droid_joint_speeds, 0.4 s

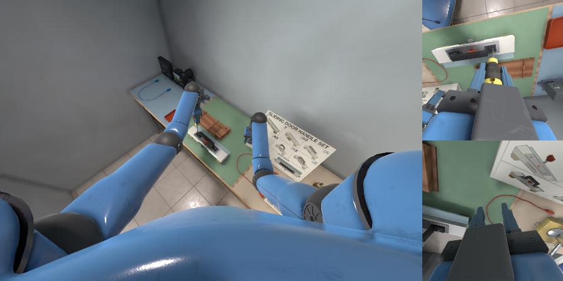R joints 10 18 80 0 -99 9, 540 -300 894, 0 0 -100, -33 -94 0, 40. L joints -18 50 44 0 -95 127, 670 28 998, 0 0 -100, 94 34 0, 33. Torso joints 774. Base. Camera 96 -7 1685, 51 -5 -86, -10 -100 0

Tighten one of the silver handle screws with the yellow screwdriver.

[0.00, 0.00, 0.01, 0.00, 0.00, 0.00, 0.57, 0.00, -0.04, 0.08, -0.01, -0.04, -2.24, 0.76, 0.000, 0.000, 0.000, 0.000]
